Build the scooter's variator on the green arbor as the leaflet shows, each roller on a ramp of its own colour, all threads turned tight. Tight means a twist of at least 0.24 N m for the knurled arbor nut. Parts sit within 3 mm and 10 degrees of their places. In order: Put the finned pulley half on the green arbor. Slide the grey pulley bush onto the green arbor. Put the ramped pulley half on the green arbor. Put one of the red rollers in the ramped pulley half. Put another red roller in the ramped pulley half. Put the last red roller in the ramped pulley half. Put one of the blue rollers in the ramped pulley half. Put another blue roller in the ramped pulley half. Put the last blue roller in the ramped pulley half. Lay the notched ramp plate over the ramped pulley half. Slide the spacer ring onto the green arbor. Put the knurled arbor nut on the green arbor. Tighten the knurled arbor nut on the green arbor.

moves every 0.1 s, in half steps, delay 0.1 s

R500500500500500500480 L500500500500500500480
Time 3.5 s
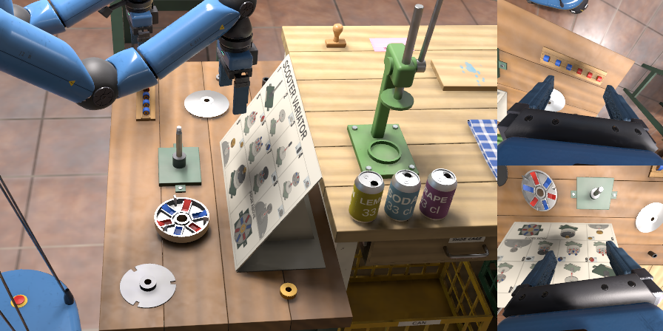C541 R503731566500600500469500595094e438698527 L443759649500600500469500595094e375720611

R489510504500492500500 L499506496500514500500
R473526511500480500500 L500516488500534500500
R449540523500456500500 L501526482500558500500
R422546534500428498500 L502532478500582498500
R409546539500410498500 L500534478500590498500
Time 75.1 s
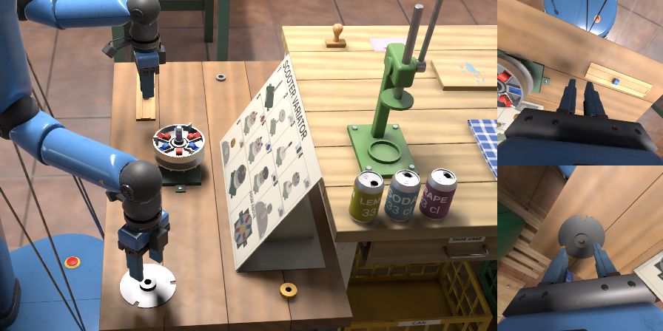C541 R464777484500600500555500583048e397719528 L450766618500600499475501597019e375719638

L482524606502520500500
L486524584504514500500
L492522552504508500500
L498518526502504500500
L500510510
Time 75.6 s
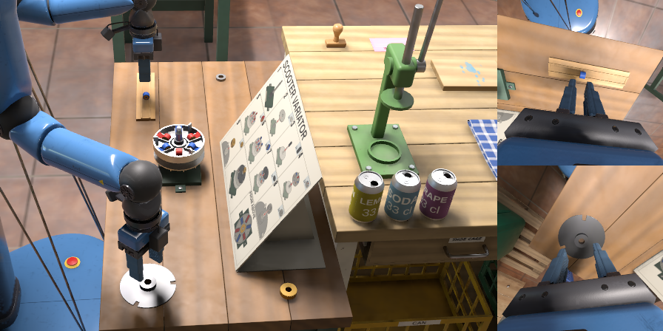C541 R464777484501600500555500583048e397719528 L446772640500600499489501599019e366718635

L500504504
hold
hold
hold
L500520500500492500504
L500542502500486500500
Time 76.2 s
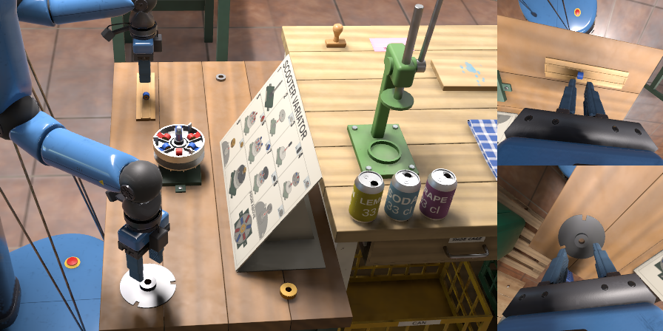C541 R464777484500600500555500583048e397719528 L446773641500600500490500599019e366718634

L500552502500486500500
L500550502500488500500
L500538500
L500524500
L498510500
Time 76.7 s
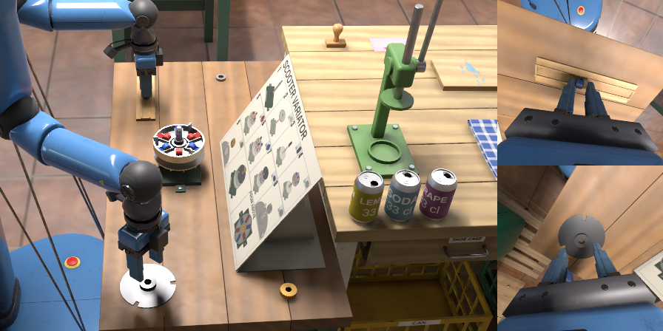C541 R464777484500600500555500583048e397719528 L446785642500600500479500598023e367718634

hold
hold
L500500500
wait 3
L500498500500500500477
hold
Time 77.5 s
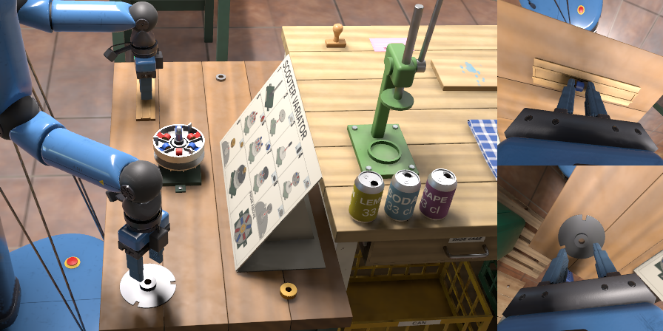C541 R464777484500600500555500583048e397719528 L446787642500600500479500598023e367718634

L500500500
hold
hold
hold
L500488498
L502470496500504500500
